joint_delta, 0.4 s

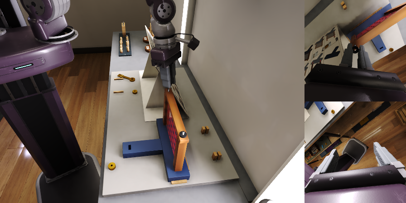R joints 12 -3 30 131 57 31 75, 320 -145 319, 16 40 -90, 67 -72 -21, 94. L joints 48 28 16 114 19 14 135, 325 462 246, 16 6 -99, 36 -93 0, 18. Torso joints 871. Base. Camera 749 143 602, -66 39 -64, 51 86 1

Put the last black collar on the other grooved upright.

L500511511491519488481495 B500500500
